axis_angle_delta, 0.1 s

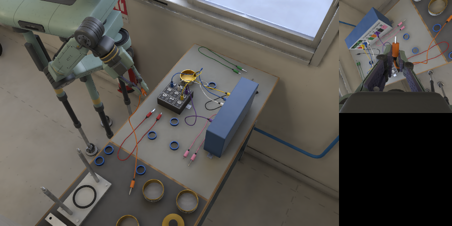R 503 -343 1231, 55 1 -84, -63 -64 -43, 12. Base. Camera 808 -895 1963, -20 54 -82, 95 31 -3

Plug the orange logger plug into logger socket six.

position: 3.9 3.1 -2.0; rotation: -0.47 0.42 0.78 6.3; gripper: 0.0
base: 0.0 0.0 0.0
